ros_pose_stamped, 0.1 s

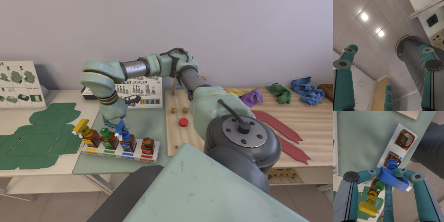R 421 -206 217, 3 -5 -100, -49 87 -6, 30, tips 0 -29 145, 18 10 146, -16 9 146. L 304 430 348, 0 0 -100, 50 -87 0, 142, tips 0 82 147, 71 -41 147, -71 -41 147. Base. Head -52 47. Camera 74 -61 657, 41 -54 -74, -79 -61 0
right_pose: {position: {x: 0.4207, y: -0.2064, z: 0.2174}, orientation: {x: -0.255, y: 0.966, z: -0.027, w: 0.006}}
right_gripper: {position: 0.0300}
right_thumb: {thumb_x: 0.0000, thumb_y: -0.0294, thumb_z: 0.1454}
right_index: {index_x: 0.0185, index_y: 0.0105, index_z: 0.1458}
right_middle: {middle_x: -0.0160, middle_y: 0.0093, middle_z: 0.1462}
left_pose: {position: {x: 0.3041, y: 0.4299, z: 0.3484}, orientation: {x: 0.966, y: 0.259, z: -0.002, w: 0.000}}
left_gripper: {position: 0.1421}
left_thumb: {thumb_x: 0.0000, thumb_y: 0.0820, thumb_z: 0.1466}
left_index: {index_x: 0.0711, index_y: -0.0410, index_z: 0.1465}
left_middle: {middle_x: -0.0711, middle_y: -0.0410, middle_z: 0.1465}
base: {forward: 0.0000, left: 0.0000, turn_left: 0.000}
head: {pan: -0.909, tilt: 0.826}

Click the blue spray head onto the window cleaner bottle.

right_pose: {position: {x: 0.4203, y: -0.2077, z: 0.2174}, orientation: {x: -0.256, y: 0.966, z: -0.027, w: 0.006}}
right_gripper: {position: 0.0150}
right_thumb: {thumb_x: 0.0000, thumb_y: -0.0195, thumb_z: 0.1417}
right_index: {index_x: 0.0005, index_y: 0.0055, index_z: 0.1378}
right_middle: {middle_x: 0.0020, middle_y: 0.0033, middle_z: 0.1372}
left_pose: {position: {x: 0.3041, y: 0.4300, z: 0.3484}, orientation: {x: 0.966, y: 0.259, z: -0.002, w: 0.000}}
head: {pan: -0.907, tilt: 0.826}
